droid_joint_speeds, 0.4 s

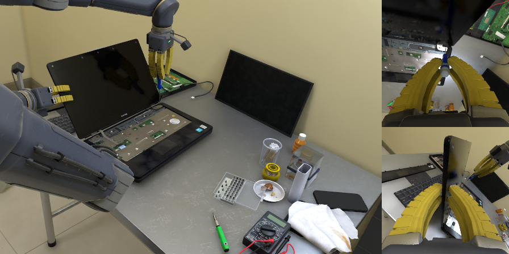R joints 41 -6 -93 97 0 -100 -100, 487 269 899, 89 35 -28, 45 -76 47, 10. L joints 82 10 -98 27 -113 91 -77, 819 207 904, 5 0 -100, 93 37 4, 11. Camera 19 -612 1428, 65 53 -54, 68 -72 11

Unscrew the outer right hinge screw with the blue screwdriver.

[0.00, 0.00, 0.00, 0.00, 0.00, 0.00, 0.00, 0.93, 0.03, 0.00, -0.13, 0.01, 0.13, -0.04, -2.09, 0.91]
